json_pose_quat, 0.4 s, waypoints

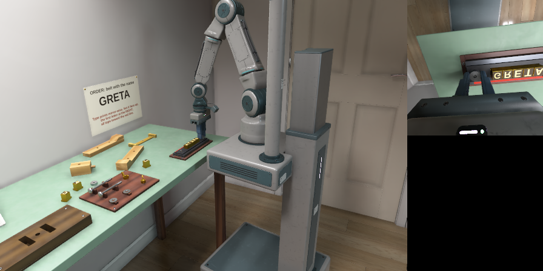R 358 11 38, 0 0 -100, -11 99 0, 23. Base. Camera -496 1050 545, 59 -73 -35, -79 -62 -4
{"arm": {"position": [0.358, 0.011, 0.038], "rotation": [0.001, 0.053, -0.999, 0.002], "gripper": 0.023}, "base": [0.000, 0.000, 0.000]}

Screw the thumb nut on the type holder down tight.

{"arm": {"rotation": [0.001, -0.102, -0.995, 0.002], "gripper": 0.000}}
